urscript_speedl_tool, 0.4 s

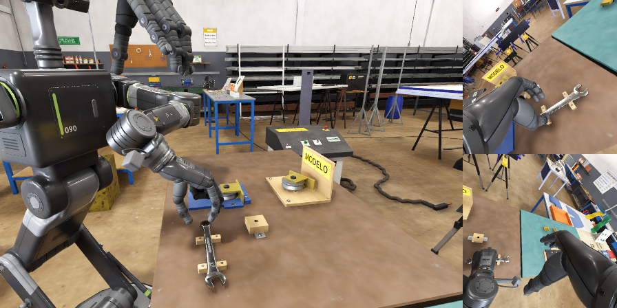R -115 -9 372, 0 100 0, 94 0 -34, 96, tips 15 -12 123, 21 106 124, 4 106 125, -13 107 122, -28 104 102. L -71 296 462, 9 100 -1, -98 8 -15, 32, tips 15 -23 124, 24 -70 125, 6 -70 126, -10 -40 65, -21 -39 59. Base. Camera 394, 0 32 95, 100 1 0

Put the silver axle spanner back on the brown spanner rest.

speedl(in_tool([0.000, -0.001, 0.000, 0.00, 0.00, 0.00]), a=5) # right
rq_move(0) # right
set_thumb([0.000, 0.000, 0.000]) # right
set_index([0.000, 0.000, 0.000]) # right
set_middle([0.000, 0.000, 0.000]) # right
set_ring([0.000, 0.000, 0.000]) # right
set_little([0.000, 0.000, 0.000]) # right
speedl(in_tool([-0.025, 0.022, -0.059, 0.00, 0.00, 0.00]), a=5) # left
rq_move(170) # left
set_thumb([0.000, 0.000, 0.000]) # left
set_index([0.000, 0.000, 0.000]) # left
set_middle([0.000, 0.000, 0.000]) # left
set_ring([0.000, 0.000, 0.000]) # left
set_little([0.000, 0.000, 0.000]) # left
set_base([0.000, 0.000, 0.000])
